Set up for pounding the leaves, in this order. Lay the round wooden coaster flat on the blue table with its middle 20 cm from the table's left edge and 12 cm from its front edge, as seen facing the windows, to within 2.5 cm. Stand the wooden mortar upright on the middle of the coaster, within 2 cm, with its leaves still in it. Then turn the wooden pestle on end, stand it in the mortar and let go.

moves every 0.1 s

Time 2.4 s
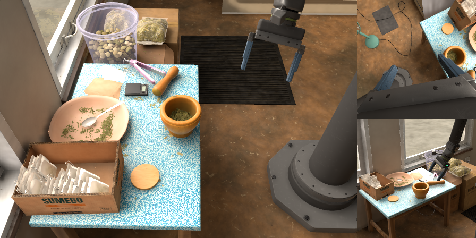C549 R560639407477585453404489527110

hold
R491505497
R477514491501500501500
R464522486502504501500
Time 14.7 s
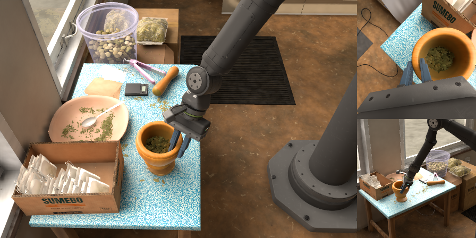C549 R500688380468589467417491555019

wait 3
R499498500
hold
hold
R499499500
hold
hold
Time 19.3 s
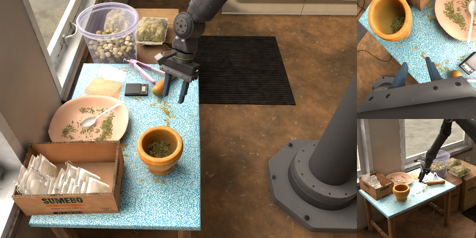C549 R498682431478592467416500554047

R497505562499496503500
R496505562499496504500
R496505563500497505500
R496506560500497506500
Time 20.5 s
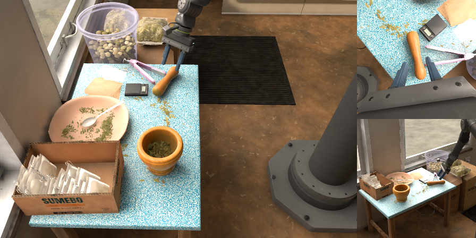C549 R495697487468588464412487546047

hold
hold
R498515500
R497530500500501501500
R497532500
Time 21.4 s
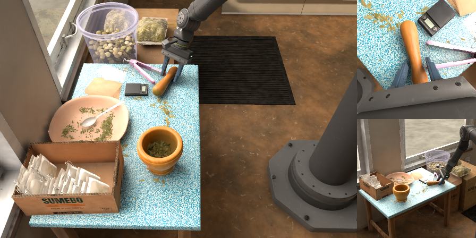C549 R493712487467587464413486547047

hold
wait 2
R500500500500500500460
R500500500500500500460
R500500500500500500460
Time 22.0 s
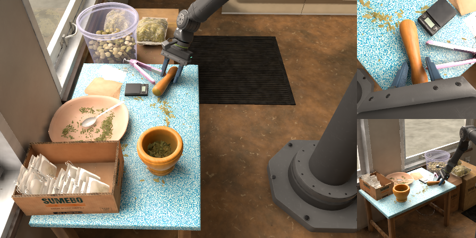C549 R493713487467587464413486547047

hold
R500500500500500500469
hold
R500491500
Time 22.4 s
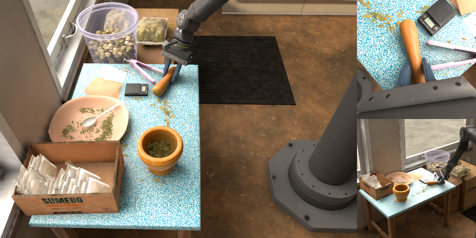C549 R493713487467587464413486547030

R500476500
R499460498501499500500
R499450494503496500500
R499448486506490500500
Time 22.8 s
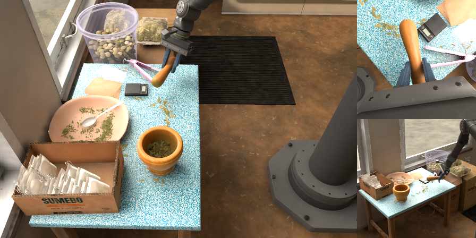C549 R493698486467588466412484544030

R498451476510484500500
R496461468514480501500
R495469464516476501500
R495478462515475501500
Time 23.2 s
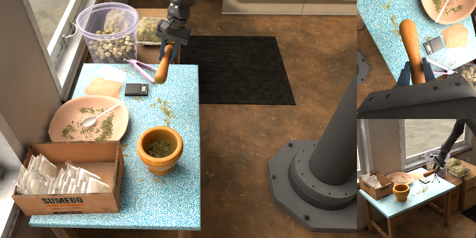C549 R492680473475594475403477513030

R495483462515476502500
R494486460515475503500
R494488460514475503500
R493489458514474504500
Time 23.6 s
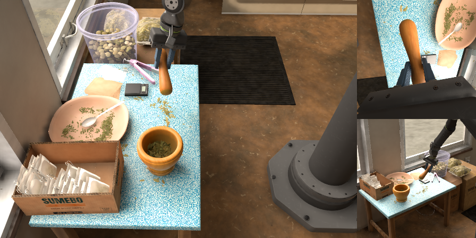C549 R489673455478597488408475471030

R493490460513475504500
R493489458513475505500
R493490459512476505500
R492490457512474505500
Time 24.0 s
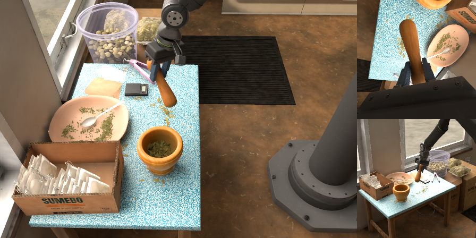C549 R486669437473596499428479434030

R492490459512475506500
R492489457512475507500
R492489456512474507500
R491489454511474507500
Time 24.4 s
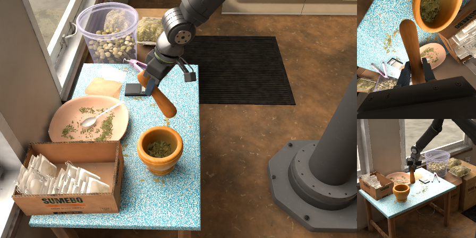C549 R482665418464593504461489408030

R490488451510475507500
R491489449508477507500
R491491452505482507500
R493496460503488505500
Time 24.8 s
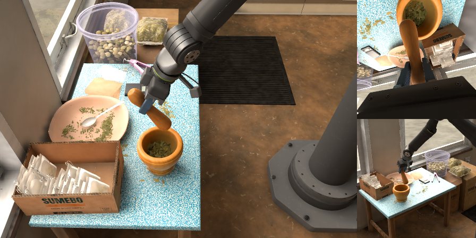C549 R479660399454589502492498400030

R496502473501493502500
R498505484500497501500
hold
hold
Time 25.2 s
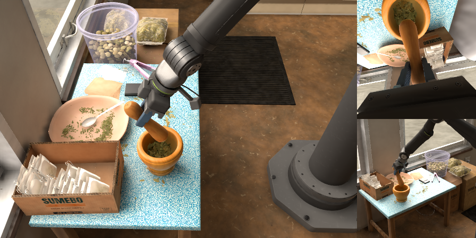C549 R477661389451587499501500400030

hold
hold
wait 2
R500499501
hold
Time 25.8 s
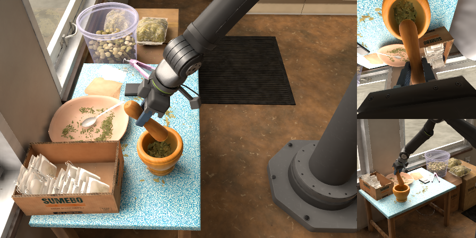C549 R477661389451587499501500400030

hold
hold
R500513500
R500527500
R500535500
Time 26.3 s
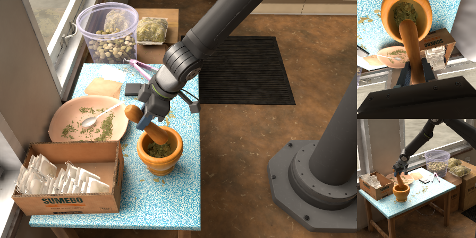C549 R477665389451587499501500400030

R500537500
R500533500
R500528500
R500517500
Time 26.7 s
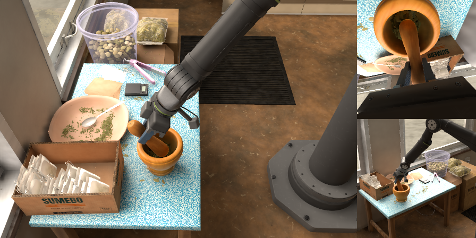C549 R477680389451587499501500400030

R501511500
R501507500
R500506500
hold
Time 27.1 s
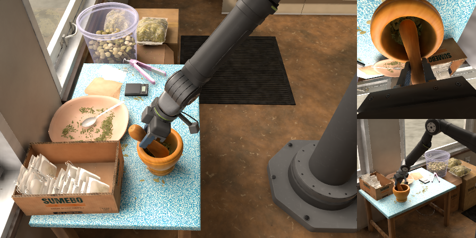C549 R477685389451587499501500400030

R500501500
hold
hold
hold
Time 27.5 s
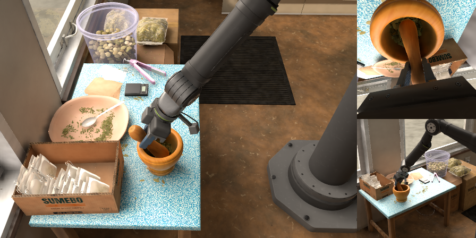C549 R477685389451587499501500400030

hold
hold
hold
hold
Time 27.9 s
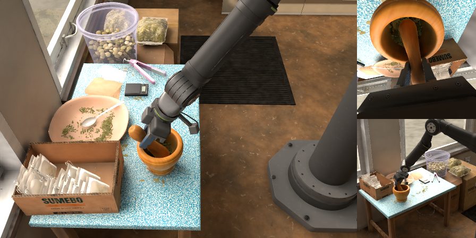C549 R477685389451587499501500400030

hold
hold
hold
hold
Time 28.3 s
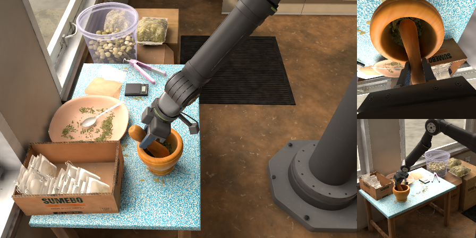C549 R477685389451587499501500400030

hold
hold
hold
R500500500500500500510
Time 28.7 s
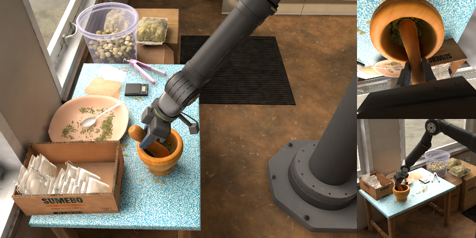C549 R477685389451587499501500400030

R500500500500500500503
hold
hold
hold
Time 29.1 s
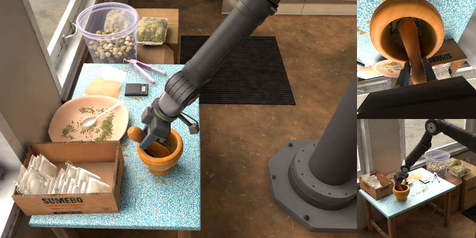C549 R477685389451587499501500400033

hold
hold
hold
hold
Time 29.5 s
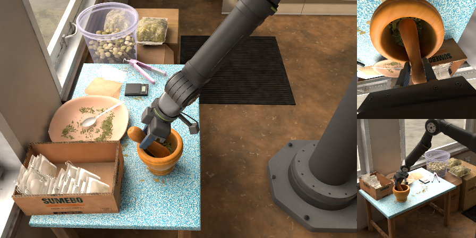C549 R477685389451587499501500400033

hold
hold
hold
hold
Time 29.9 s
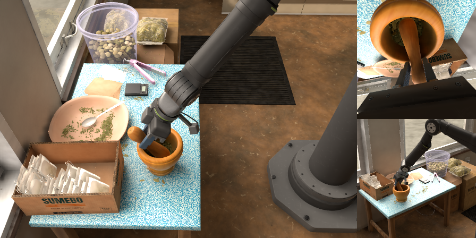C549 R477685389451587499501500400033

hold
hold
hold
hold
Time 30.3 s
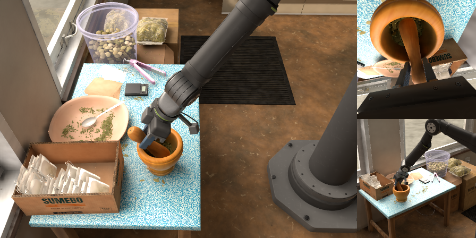C549 R477685389451587499501500400033

hold
hold
hold
hold
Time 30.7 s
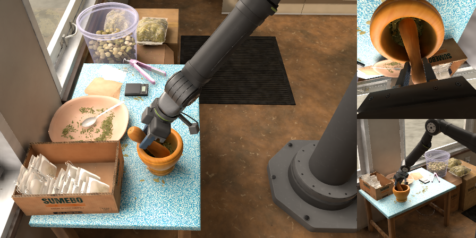C549 R477685389451587499501500400033

R500500500500500500522
hold
hold
hold
hold
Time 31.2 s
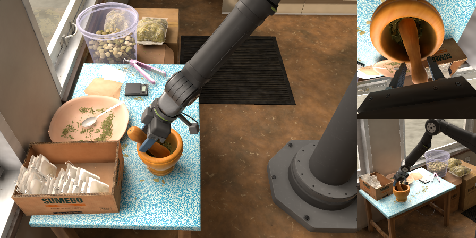C549 R477685389451587499501500400055

hold
hold
R505490500
R512477500
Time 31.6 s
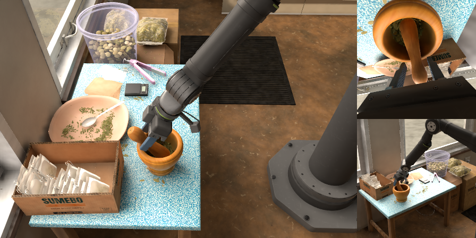C549 R478682389451587499501500400055

R518464500
R521457500
R521452500
R519452500
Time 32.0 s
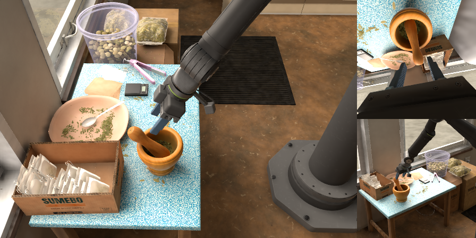C549 R486666389450587499501500400055

R516458500
R512468500
R506480500
R502493500
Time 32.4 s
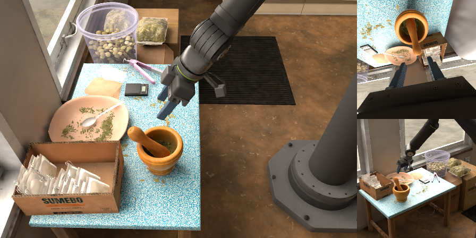C549 R491651389451587499501500400055

hold
hold
hold
hold
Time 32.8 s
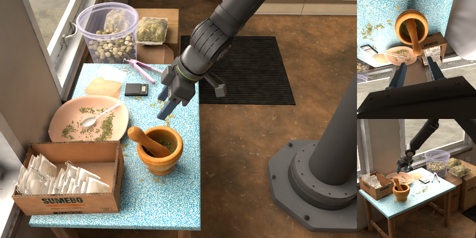C549 R491651389451587499501500400055

hold
hold
hold
hold
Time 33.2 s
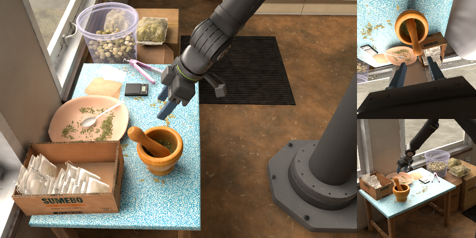C549 R491651389451587499501500400055

hold
hold
hold
hold
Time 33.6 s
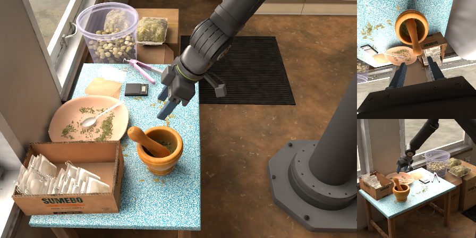C549 R491651389451587499501500400055

hold
hold
hold
hold
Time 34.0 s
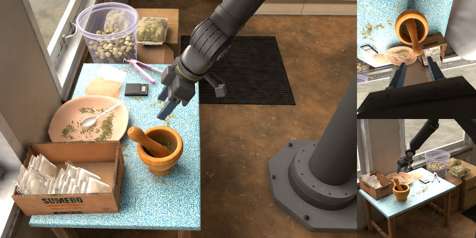C549 R491651389451587499501500400055

done
